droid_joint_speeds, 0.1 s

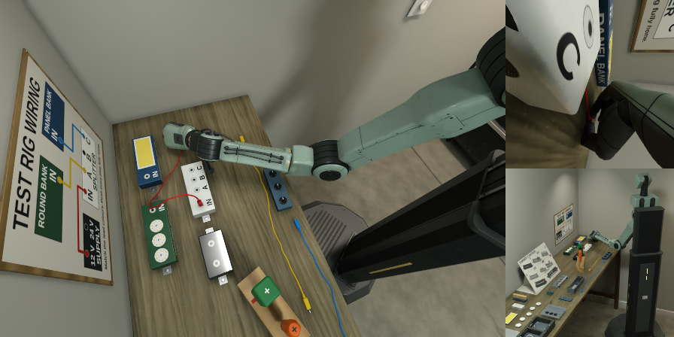R joints -32 26 71 -44 -52 -12, 753 247 6, 51 -60 -61, 77 64 1, 0, tips 22 42 128, 24 69 131, 8 52 88, -13 48 78. Torso joints 672. Base. Camera 236 548 738, 27 -41 -87, -79 -62 5

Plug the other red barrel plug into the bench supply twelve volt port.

[0.00, 0.00, 0.03, 0.02, -0.03, -0.03, 1.00, 0.001, 0.010, -0.006, 0.001, -0.012, -0.005, 0.000, 0.001, -0.013, 0.000, 0.000, 0.000, 0.000, 0.000, 0.000, 0.00]
